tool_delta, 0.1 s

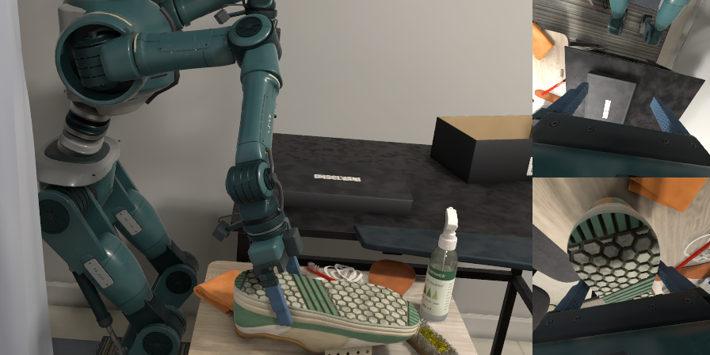R 81 579 893, 38 92 -8, 20 1 98, 110. L 2 340 1391, 0 100 0, 3 0 100, 110. Camera 662, 3 38 92, 100 -7 0

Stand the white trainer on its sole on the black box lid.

R500501506500500500500 L500500500
